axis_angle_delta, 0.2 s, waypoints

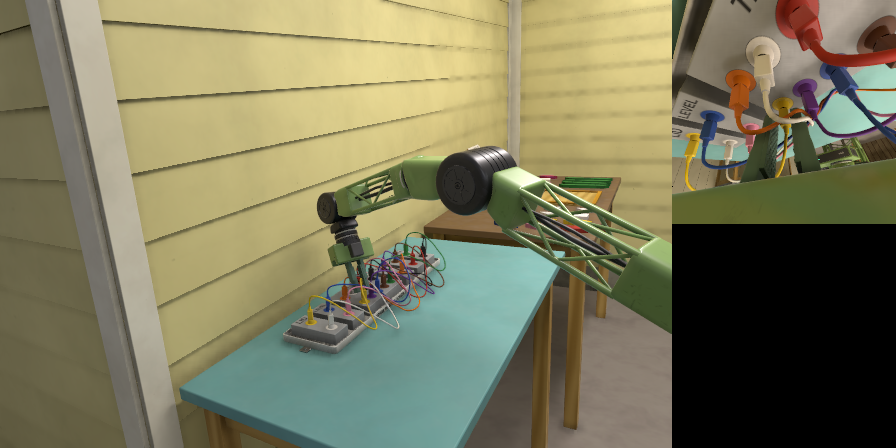R 998 -264 883, -40 24 -88, -52 -85 0, 18. Base. Camera 359 766 1400, 55 -80 -26, -83 -55 -8

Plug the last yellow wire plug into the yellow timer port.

position: 0.8 -0.5 4.7; rotation: 0.46 0.86 -0.22 0.7
base: 0.0 -0.1 0.0
